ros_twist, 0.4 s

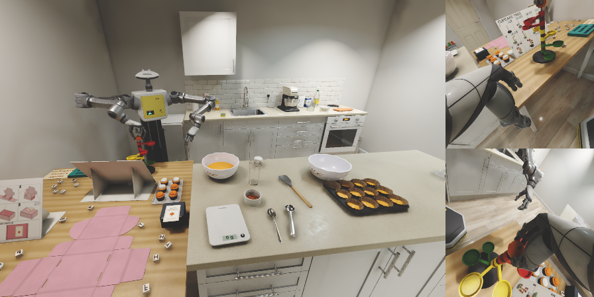R 612 -271 297, 0 0 -100, 9 100 0, 34, tips 14 23 134, 27 74 135, 7 72 135, -11 47 60. L 586 131 153, -24 -20 -95, -64 77 0, 73, tips 11 -6 134, 26 -95 135, 7 -95 135, -11 -43 71. Base. Camera 2029 -486 779, -75 51 -41, 57 82 -1

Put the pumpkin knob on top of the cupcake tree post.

right_twist: {linear: {x: 0.000, y: -0.007, z: -0.001}, angular: {x: 0.00, y: 0.00, z: 0.00}}
right_gripper: {position: 0.019}
right_thumb: {thumb_x: 0.000, thumb_y: 0.000, thumb_z: 0.000}
right_index: {index_x: 0.000, index_y: 0.000, index_z: 0.000}
right_middle: {middle_x: 0.000, middle_y: 0.000, middle_z: 0.000}
right_ring: {ring_x: 0.000, ring_y: 0.000, ring_z: 0.000}
left_twist: {linear: {x: 0.000, y: 0.000, z: 0.000}, angular: {x: 0.00, y: 0.00, z: 0.00}}
left_gripper: {position: 0.074}
left_thumb: {thumb_x: 0.000, thumb_y: 0.000, thumb_z: 0.000}
left_index: {index_x: 0.000, index_y: 0.000, index_z: 0.000}
left_middle: {middle_x: 0.000, middle_y: 0.000, middle_z: 0.000}
left_ring: {ring_x: 0.000, ring_y: 0.000, ring_z: 0.000}
cmd_vel: {linear: {x: 0.000, y: 0.000}, angular: {z: 0.000}}
